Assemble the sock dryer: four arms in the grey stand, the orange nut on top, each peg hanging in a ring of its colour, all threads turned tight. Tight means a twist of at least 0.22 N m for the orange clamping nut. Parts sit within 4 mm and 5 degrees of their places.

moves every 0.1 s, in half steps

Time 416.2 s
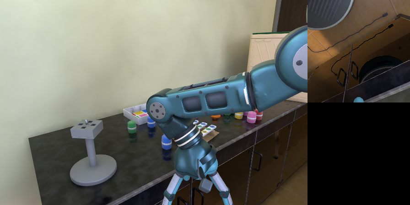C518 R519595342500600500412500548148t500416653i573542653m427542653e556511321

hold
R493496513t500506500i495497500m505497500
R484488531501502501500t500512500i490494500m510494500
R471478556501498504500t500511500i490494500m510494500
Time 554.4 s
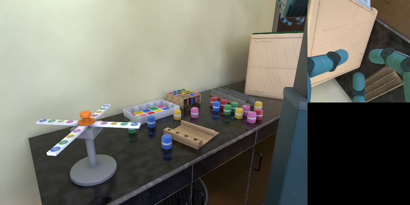C518 R688489539551578537437563454034t500474652i522513652m478513653e632478449

B508500573
R497498500 B509500578
B510500581
B511500582
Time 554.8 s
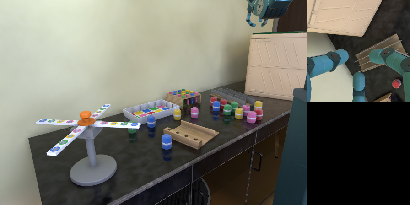C518 R647489557541578548449563441034t500474652i522513652m478513653e613478456

R499500501 B511500583
B510500583
B510500581
B509500578
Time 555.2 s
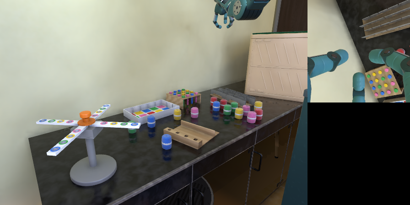C518 R600489566529578556464563431034t500474652i522513652m478513653e592478460

B509500573
B508500567
R503500500 B508500559
B507500551
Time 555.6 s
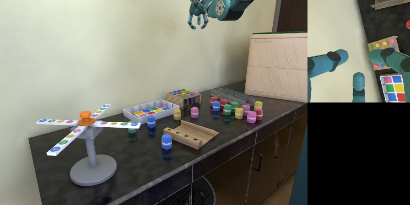C518 R563489564518578560478563425034t500474652i522513652m478513653e574478459

B505500542
R503500500 B504500532
B503500522
B502500511
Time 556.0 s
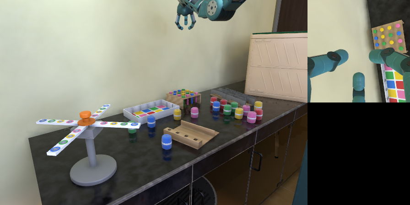C518 R546489561512578562485563424034t500474652i522513652m478513653e565478457

R504500501
hold
hold
hold
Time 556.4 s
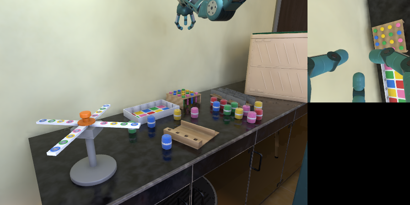C518 R547489562512578562485563424034t500474652i522513652m478513653e564478457

hold
hold
R500502500
R500506500e500506500
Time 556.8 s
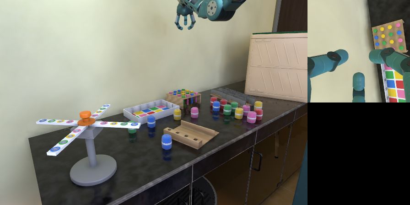C518 R547489562512578562485563424034t500474652i522513652m478513653e565478457

R500514500e500514500
R500522500e500522500
R500528500e500530500
R500536500e500536500
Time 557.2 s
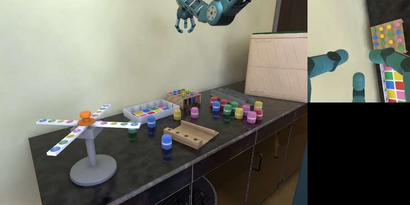C518 R547495562512578562485563424034t500474652i522513652m478513653e565483457

R500542500e500540500
R500546500e501542499
R500550500e501544499
R500548500e501544499
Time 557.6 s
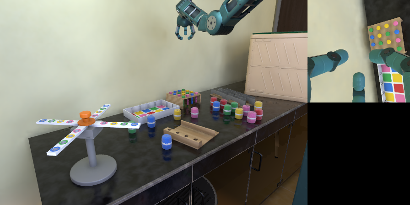C518 R547505562512578562485563424034t500474652i522513652m478513653e565492457

R500542500e500542500
R500538500e500542500
R500542500e500544500
R500546500e500544500
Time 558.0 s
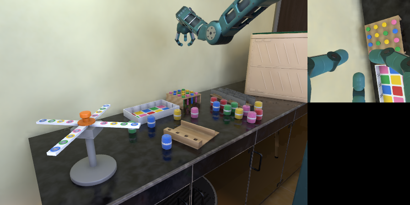C518 R547514562512578562485563424034t500474652i522513652m478513653e565501457

R500542500e500542500
R500540500e500542500
R500542500e500544500
R500544500e500544500
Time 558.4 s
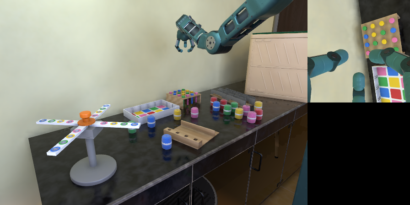C518 R547523562512578562485563424034t500474652i522513652m478513653e565510457

R500544500e500544500
R500542500e500544500
R500544500e500544500
R500542500e500544500
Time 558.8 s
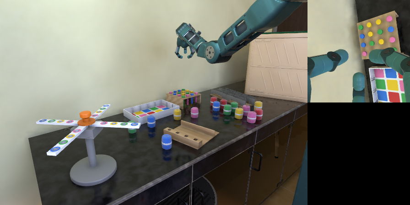C518 R547532562512578562485563424034t500474652i522513652m478513653e565519457

R500546500e500544500
R500544500e500544500
R500542500e500542500
R500540500e500542500
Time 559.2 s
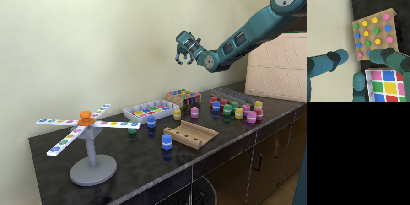C518 R547541562512578562485563424034t500474652i522513652m478513653e565528457

R500542500e500542500
R500542500e500542500
R500540500e500542500
R500542500e500542500
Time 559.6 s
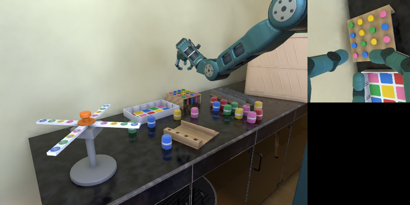C518 R547550562512578562485563424034t500474652i522513652m478513653e565537457

R500544500e500544500
R500544500e500544500
R500544500e500544500
R500542500e500542500
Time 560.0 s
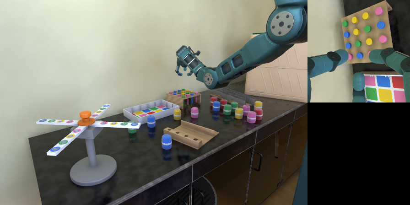C518 R547559562512578562485563424034t500474652i522513652m478513653e565546457

R500540500e500542500
R500542500e500544500
R500544500e500546500
R500548500e500548500
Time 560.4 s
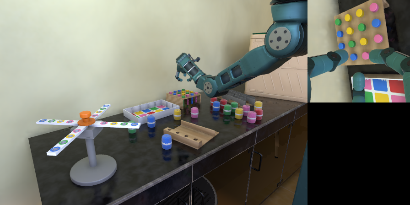C518 R547568562512578562485563424034t500474652i522513652m478513653e565556457

R500548500e500546500
R500546500e500546500
R500542500e500544500
R499534499e499542501
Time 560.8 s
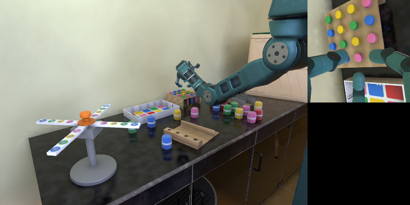C518 R547578562512578562485563424034t500474652i522513652m478513653e565565457

R500526500e499536501
R500520500e499526501
R501514499e500514500
hold
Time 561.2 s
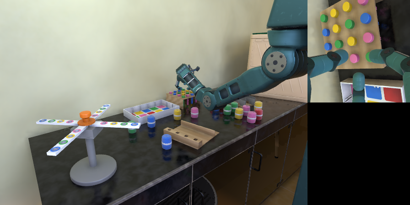C518 R547581562512578562485563424034t500474652i522513652m478513653e564571457

hold
R500502500
hold
hold
